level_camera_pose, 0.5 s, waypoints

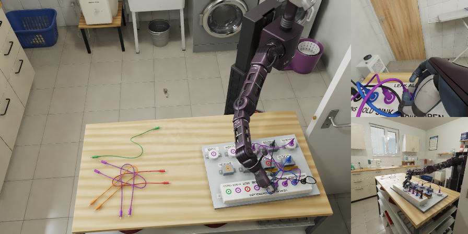R 420 1339 643, 80 60 2, -2 7 -100, 13, tips 14 22 91, 14 57 92, 6 37 62, -8 34 52, -18 33 48. Base. Camera 1427, -2 79 61, 100 3 0
R605835411580560502498507400013t500500500i500500500m500500500r500500500l500500500 B500500500

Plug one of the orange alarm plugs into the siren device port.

R594824411580560502498507400013t500500499m500500501r500500502l501500501
